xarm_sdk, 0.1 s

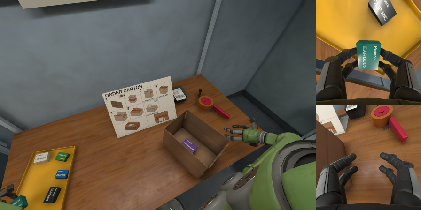R 406 -491 115, 66 33 -68, 22 -94 -25, 56, tips 18 -36 146, 18 36 147, -18 36 147, -18 -36 147. L 245 584 84, 0 1 -100, -82 -57 -1, 45, tips 18 30 146, 18 -31 146, -18 -31 146, -18 30 146. Base. Camera 107 -14 803, 63 -11 -77, -18 -98 0
right.set_servo_cartesian([406.0, -491.5, 114.5, -159.8, -43.7, -1.3])
right.set_gripper_position(374)
right.move_thumb(18.0, -35.8, 146.3)
right.move_index(18.4, 35.7, 146.5)
right.move_middle(-18.4, 36.1, 146.5)
right.move_ring(-18.4, -36.0, 146.6)
left.set_servo_cartesian([245.4, 584.4, 84.3, -179.6, 0.3, -55.5])
left.set_gripper_position(304)
left.move_thumb(18.3, 30.4, 146.3)
left.move_index(18.4, -30.8, 146.3)
left.move_middle(-18.4, -30.6, 146.2)
left.move_ring(-18.4, 30.4, 146.2)
base.move(0.0, 0.0, 0.0)

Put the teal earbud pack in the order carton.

right.set_servo_cartesian([406.2, -491.2, 114.6, -159.7, -43.8, -1.4])
right.set_gripper_position(373)
right.move_thumb(18.0, -36.3, 146.2)
right.move_index(18.4, 35.9, 146.5)
right.move_middle(-18.4, 36.2, 146.5)
right.move_ring(-18.4, -35.7, 146.6)
left.set_servo_cartesian([245.5, 584.6, 85.6, -179.9, 0.1, -55.5])
left.set_gripper_position(206)
left.move_thumb(18.3, 24.3, 145.1)
left.move_index(18.4, -21.2, 144.1)
left.move_middle(-18.4, -20.9, 144.1)
left.move_ring(-18.4, 20.5, 144.0)
